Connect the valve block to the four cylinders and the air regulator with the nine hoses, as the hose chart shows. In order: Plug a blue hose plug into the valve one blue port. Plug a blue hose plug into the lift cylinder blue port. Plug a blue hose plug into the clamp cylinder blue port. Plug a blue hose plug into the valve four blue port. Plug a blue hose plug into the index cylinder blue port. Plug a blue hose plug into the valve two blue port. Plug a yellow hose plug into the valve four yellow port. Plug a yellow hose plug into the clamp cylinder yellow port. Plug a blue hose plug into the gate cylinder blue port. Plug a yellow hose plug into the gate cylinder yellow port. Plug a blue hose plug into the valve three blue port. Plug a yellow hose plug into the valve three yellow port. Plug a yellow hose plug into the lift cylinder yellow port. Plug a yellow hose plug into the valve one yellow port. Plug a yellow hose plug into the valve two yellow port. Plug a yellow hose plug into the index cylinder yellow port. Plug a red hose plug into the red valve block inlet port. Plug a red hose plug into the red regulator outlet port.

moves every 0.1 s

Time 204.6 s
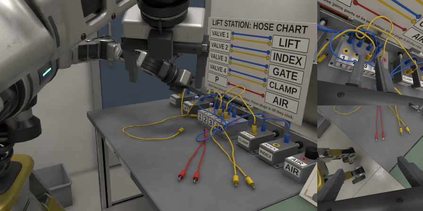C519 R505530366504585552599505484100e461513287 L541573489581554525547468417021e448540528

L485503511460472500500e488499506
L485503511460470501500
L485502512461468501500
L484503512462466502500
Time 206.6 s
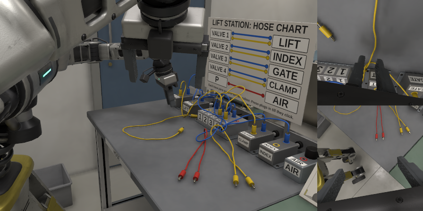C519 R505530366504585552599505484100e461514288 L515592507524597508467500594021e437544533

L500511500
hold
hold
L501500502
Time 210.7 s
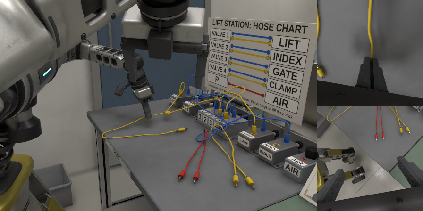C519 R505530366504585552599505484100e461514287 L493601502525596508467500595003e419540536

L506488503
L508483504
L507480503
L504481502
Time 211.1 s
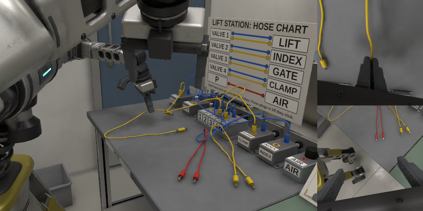C519 R505530366504585552599505484100e461514287 L496594503525597508468500595003e421540536

L501486501
L500492500
hold
hold
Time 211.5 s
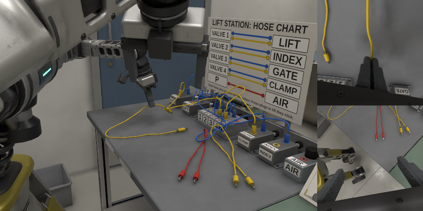C519 R505530366504585552599505484100e461514287 L496590503525596508467500595003e421539536

hold
hold
hold
L506499502
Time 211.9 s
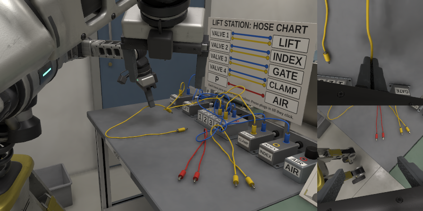C519 R505530366504585552599505484100e461514287 L496590503525596508467500595003e421539536

L513496505
L520488508
L522479509
L521473508
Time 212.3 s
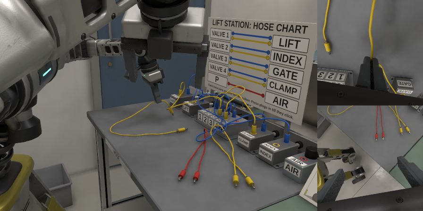C519 R505530366504585552599505484100e461514287 L504585506525597508468500595003e427540535

L516473506e515495498
L509478504
L503484501
L500492500
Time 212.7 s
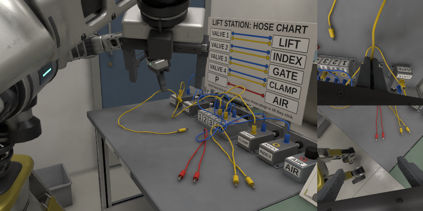C519 R505530366504585552599505484100e461514287 L508576508525597508468500595003e431539534

hold
hold
hold
hold
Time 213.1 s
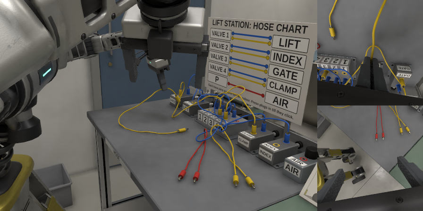C519 R505530366504585552599505484100e461514287 L508575508525597508467500595003e431538534

L497500499
L493502499
L486509497
L479519496
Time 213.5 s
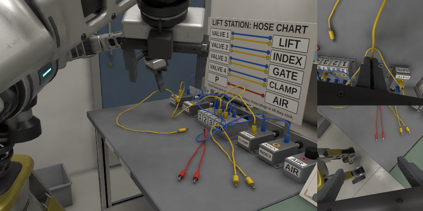C519 R505530366504585552599505484100e461514287 L505577507525596509467500595003e428538535

L475530495
L473537495
L473541494
L473541494
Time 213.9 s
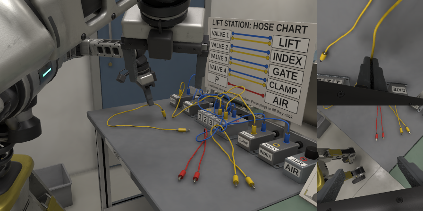C519 R505530366504585552599505484100e461514287 L494592505525596509467500595003e418538536

L474537495
L476531495
L483519496
L490508498
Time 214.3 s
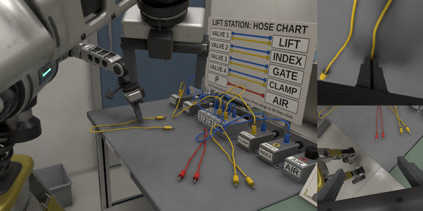C519 R505530366504585552599505484100e461514287 L484605503525596509468500595003e411537536

hold
hold
hold
hold
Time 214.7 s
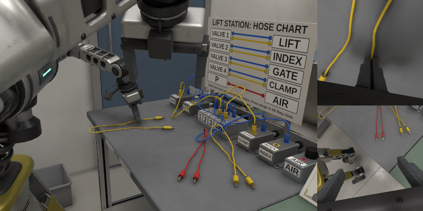C519 R505530366504585552599505484100e461514287 L483605503525597508467500595003e410536536

L500500500500500500523
hold
hold
hold
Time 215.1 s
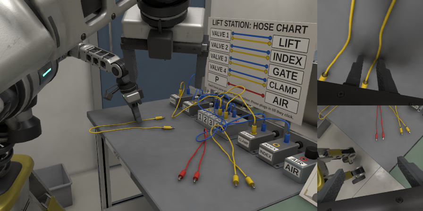C519 R505530366504585552599505484100e461514287 L483605503525597508468500595026e410536536

L500499500
L500494500
L500487500
L500474500
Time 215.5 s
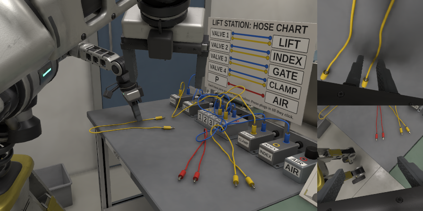C519 R505530366504585552599505484100e461514287 L483602503525596508467500595026e410536536

L500462500
L500454500
L502453501500500499500
L510459504502501496500
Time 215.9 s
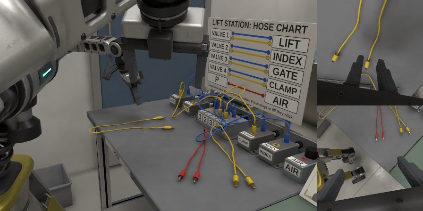C519 R505530366504585552599505484100e461514287 L483584503526596508468500595026e408534536

L520470508503501492500
L529495512504502488500
L533517514505502486504
L525532511504502489500
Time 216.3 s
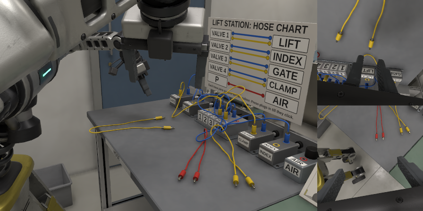C519 R505530366504585552599505484100e461514287 L494580507540591513470500595026e410535536

L515536506502501493500
L506532503
L502525501
L500514500
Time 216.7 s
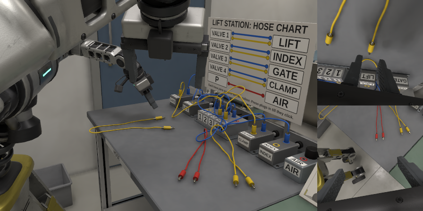C519 R505530366504585552599505484100e461514287 L498593509546588514471500596030e411536536

hold
hold
hold
L502501500
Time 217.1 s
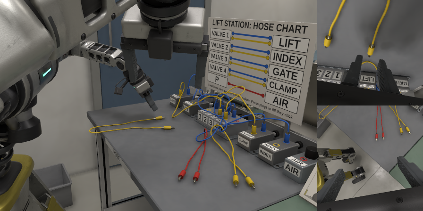C519 R505530366504585552599505484100e461514287 L498594509546588514471500596030e411536536

L504503501500499500500
L505509502500498499500
L506516502500497499500
L507520503
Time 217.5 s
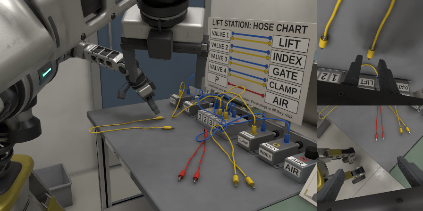C519 R505530366504585552599505484100e461514287 L501599510546587516468500595030e413538536

L507520502
L504516502
L502512500
L500506500
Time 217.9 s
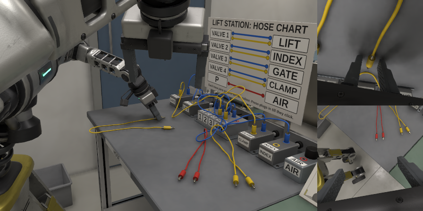C519 R505530366504585552599505484100e461514287 L503606510546587516468500595030e416540536

L500502500
hold
L500500500500500500470
hold
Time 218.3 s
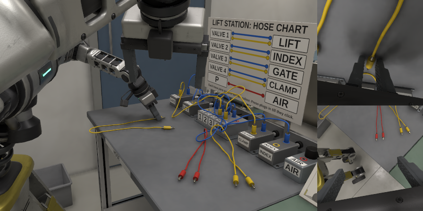C519 R505530366504585552599505484100e461514287 L503606510546587516468500595013e416540536

hold
hold
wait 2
L500493500
L500484500
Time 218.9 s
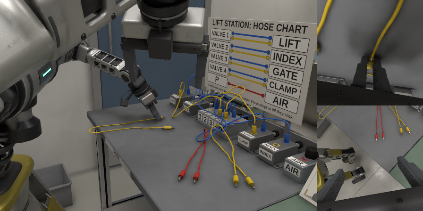C519 R505530366504585552599505484100e461514287 L502605510546587516468500595012e416540536

L500472500
L500463500501501500500
L501459500503505500500
L503459502507510500500
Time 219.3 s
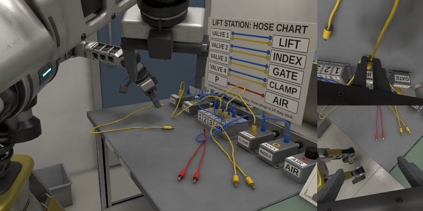C519 R505530366504585552599505484100e461514287 L502590510547587516471498596012e414537536

L506464504513519501500
L510470506519528501500
L515482509525536501500
L517493511530540502500
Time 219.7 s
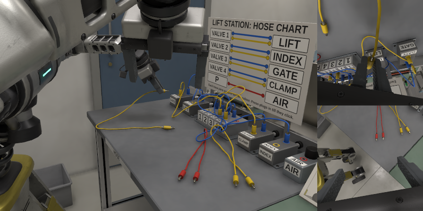C519 R505530366504585552599505484100e461514287 L506578513553583519509473596012e414536536

L519498513533542502500
L520498513534542503500
L520498513536540504500
L519499513537539504500
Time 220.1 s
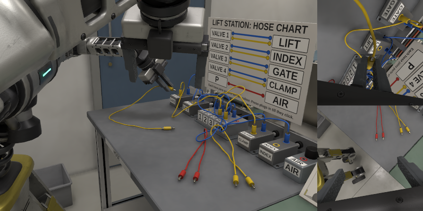C519 R505530366504585552599505484100e461514287 L515577518562575524558436550012e415538536

L519499513538538504500e504500501
L519498513540537505500e505500501
L520497512541535506500e507501501
L520498513542533506500
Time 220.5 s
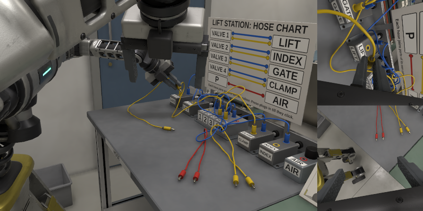C519 R505530366504585552599505484100e461513287 L523576524571565528570434473012e418538536

L519498513542532506500
L518499512542530507500
L517500511539526507500
L515502510533521506500
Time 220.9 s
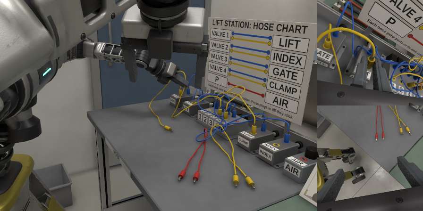C519 R505530366504585552599505484100e461513287 L531576529578554531550476417012e420540536

L510507507524515504500
L506512504515509503500
L503515502507504501500
L502515500
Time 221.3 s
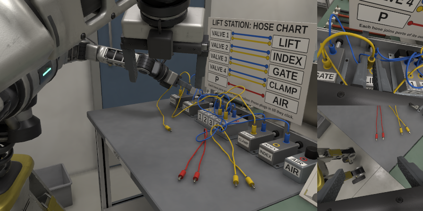C519 R505530366504585552599505484100e461513287 L535580531581550532536500407012e422541536

L503514499
L505513497500500500500
L508509495
L510503494
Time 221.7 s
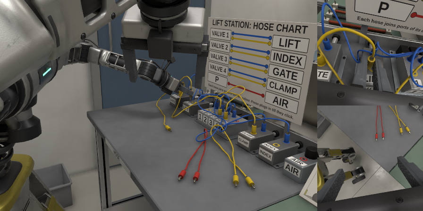C519 R505530366504585552599505484100e461513287 L537586530581549532536500407012e425543535

L510500494
L508499495
L504500498
hold
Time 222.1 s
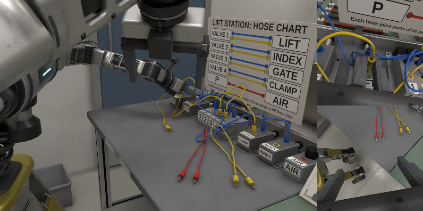C519 R505530366504585552599505484100e461513287 L540586528581549532536500407012e429545534

hold
hold
L499502500
L499504500
L499505500
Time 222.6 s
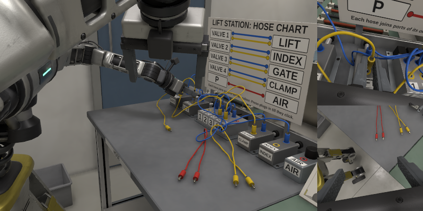C519 R505530366504585552599505484100e461513287 L540586528581549532536500407012e429545534

L500505500
L500506500
L500506500
L500506500
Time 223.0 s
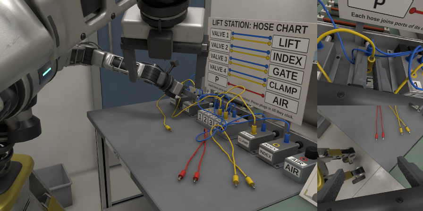C519 R505530366504585552599505484100e461513287 L540588528581549532536500407012e429546534

L500507500500500501500
L500509500
L500510500499500502500
L499510500
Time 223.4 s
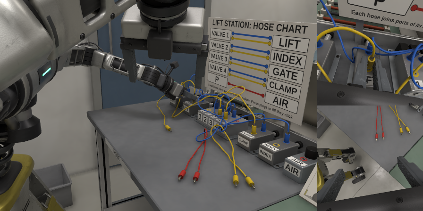C519 R505530366504585552599505484100e461513287 L540590528581549532536500407012e429546534

L499511500499500502500
L499513500499500503500
L498515500
L498517499499500504500
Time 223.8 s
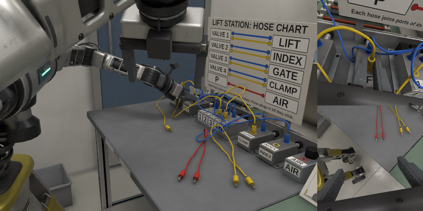C519 R505530366504585552599505484100e461513287 L540590528581549532536500407012e429546534

L498519499e505500499
L498517499498500504500
L498519500498500505500
L497522499
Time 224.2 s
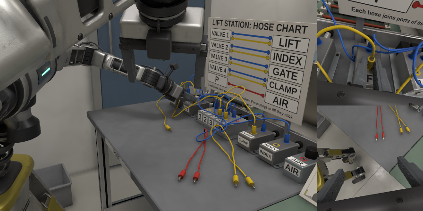C519 R505530366504585552599505484100e461513287 L540591528581549532536500407012e430546534

L501502501500500500500
hold
hold
hold
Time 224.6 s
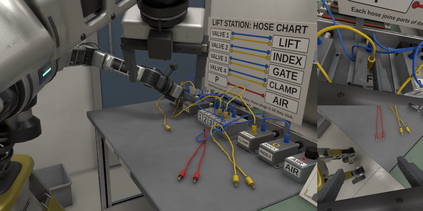C519 R505530366504585552599505484100e461514287 L540591528581549532536500407012e429546534

hold
hold
L500500500
hold
hold
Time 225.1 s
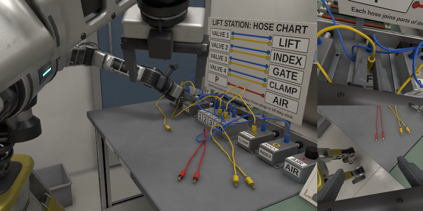C519 R505530366504585552599505484100e461513287 L540591528581549532536500407012e429546534

hold
L500500500500500500510
L500501500500500500509
hold
L498499499
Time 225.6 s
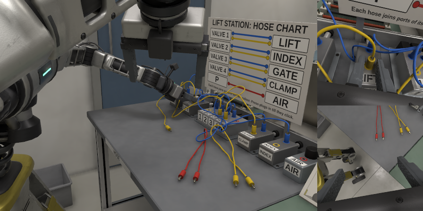C519 R505530366504585552599505484100e461513287 L540592528581549532536500407021e429546534

L493496498
L486489495
L480481493
L477473491
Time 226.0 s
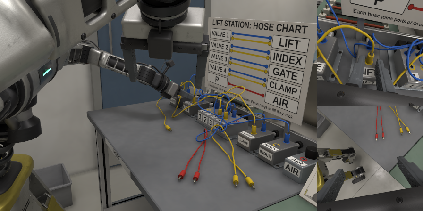C519 R505530366504585552599505484100e461513287 L534587526581549532536500407021e425543535

L477467490
L481468490496499501500
L487475491490498502500
L491486488480495503500
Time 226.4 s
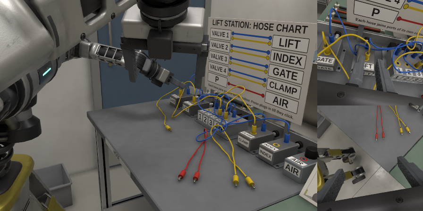C519 R505530366504585552599505484100e461513287 L526574522580552530538495408021e417538536

L492496482468492505509
L491502477460487508500
L490503474456483512500
L488504472455481515500
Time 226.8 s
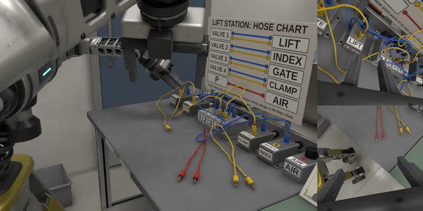C519 R505530366504585552599505484100e461513287 L522574513569571509556454431030e417537536

L487503472457479518500
L487503472460477522500
L487503472462476525500
L487502472465475527500
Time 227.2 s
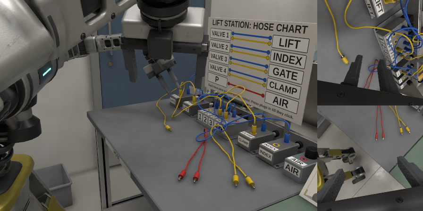C519 R505530366504585552599505484100e461513287 L516575501546586480586451487030e423538536

L486501473469474530500e522502497
L487508476475477529500e519501497
L490519481482482524500
L493530488489489516500
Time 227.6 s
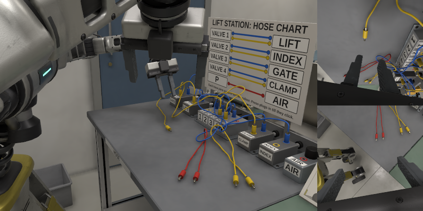C519 R505530366504585552599505484100e461514287 L511579491521588458595492530030e431539534

L496537495495495508500
L499535498498498503500
L500528500
L500517500
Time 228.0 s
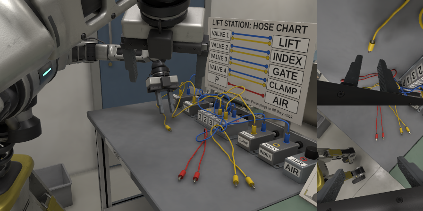C519 R505530366504585552599505484100e461514287 L510593490516588454594501535030e432543534

L500507501
hold
hold
L500500500
L500501498
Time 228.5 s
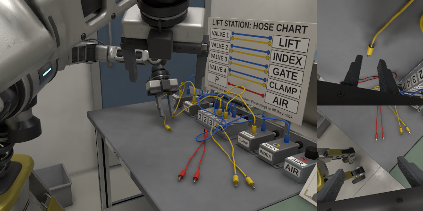C519 R505530366504585552599505484100e461514287 L510595490516588455594501535030e432543534

L501502497
L502508495500500499500
L502515494
L501520494
